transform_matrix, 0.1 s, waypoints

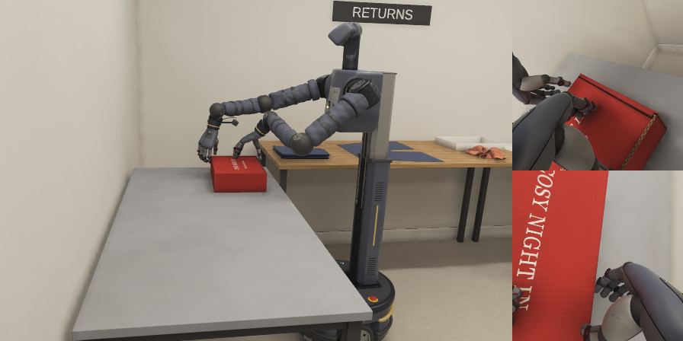R 657 -130 98, -11 -46 -88, 53 72 -44, 48, tips 15 15 124, 21 78 126, 4 79 125, -13 79 121, -28 81 109. L 483 -115 97, 1 0 -100, -89 46 -1, 96, tips 15 12 123, 21 -105 125, 4 -107 125, -12 -107 121, -28 -103 103. Base. Camera 882 1978 586, -20 -95 -25, -98 20 3
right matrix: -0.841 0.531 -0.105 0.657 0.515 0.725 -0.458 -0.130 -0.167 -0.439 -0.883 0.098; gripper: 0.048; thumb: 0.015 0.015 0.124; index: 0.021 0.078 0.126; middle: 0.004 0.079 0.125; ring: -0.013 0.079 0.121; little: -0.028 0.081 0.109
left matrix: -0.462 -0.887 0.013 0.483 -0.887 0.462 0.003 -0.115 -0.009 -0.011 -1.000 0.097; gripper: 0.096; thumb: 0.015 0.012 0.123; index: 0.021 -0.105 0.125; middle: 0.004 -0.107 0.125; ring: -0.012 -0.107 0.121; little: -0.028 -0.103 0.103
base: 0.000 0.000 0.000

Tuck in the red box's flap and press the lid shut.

right matrix: -0.841 0.531 -0.106 0.658 0.515 0.725 -0.457 -0.131 -0.166 -0.439 -0.883 0.098; ring: -0.013 0.078 0.121
left matrix: -0.468 -0.884 -0.014 0.480 -0.884 0.468 0.014 -0.115 -0.005 0.019 -1.000 0.093; gripper: 0.088; thumb: 0.014 0.011 0.123; index: 0.021 -0.106 0.124; middle: 0.005 -0.096 0.127; little: -0.028 -0.105 0.103
base: 0.000 0.000 -0.001
